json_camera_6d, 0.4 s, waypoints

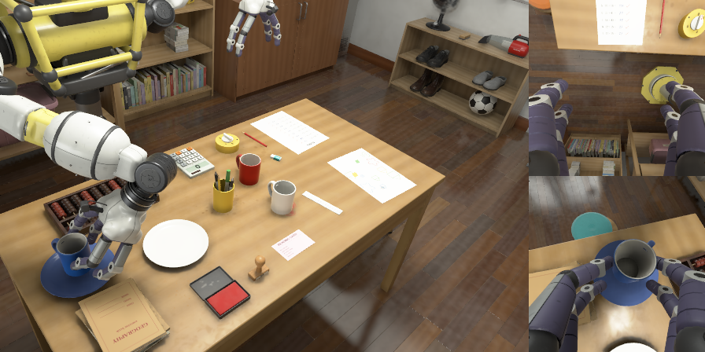R -480 226 1165, -64 69 33, -41 -67 62, 72, tips 29 -17 236, 29 81 234, -29 81 235, -29 -36 235. L -45 -586 1912, -9 79 61, -72 38 -59, 202, tips 29 117 235, 29 -117 234, -29 -117 234, -29 117 234. Camera 1020, 9 -79 -61
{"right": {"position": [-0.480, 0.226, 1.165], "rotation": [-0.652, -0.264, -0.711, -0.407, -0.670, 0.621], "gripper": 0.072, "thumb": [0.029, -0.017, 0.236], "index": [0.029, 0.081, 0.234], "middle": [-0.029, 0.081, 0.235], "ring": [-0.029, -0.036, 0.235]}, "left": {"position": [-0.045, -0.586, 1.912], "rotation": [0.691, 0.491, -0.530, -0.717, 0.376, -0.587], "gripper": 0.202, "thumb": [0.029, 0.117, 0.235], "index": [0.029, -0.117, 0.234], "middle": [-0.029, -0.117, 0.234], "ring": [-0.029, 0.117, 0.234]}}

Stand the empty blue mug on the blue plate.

{"right": {"position": [-0.480, 0.228, 1.168], "rotation": [-0.649, -0.264, -0.713, -0.407, -0.672, 0.619], "gripper": 0.057, "thumb": [0.030, 0.001, 0.229], "index": [0.029, 0.056, 0.234], "middle": [-0.029, 0.081, 0.234], "ring": [-0.029, -0.036, 0.235]}, "left": {"position": [-0.045, -0.586, 1.912], "rotation": [0.691, 0.491, -0.530, -0.717, 0.375, -0.587], "gripper": 0.202, "thumb": [0.029, 0.117, 0.235], "index": [0.029, -0.117, 0.234], "middle": [-0.029, -0.117, 0.234], "ring": [-0.029, 0.117, 0.234]}}
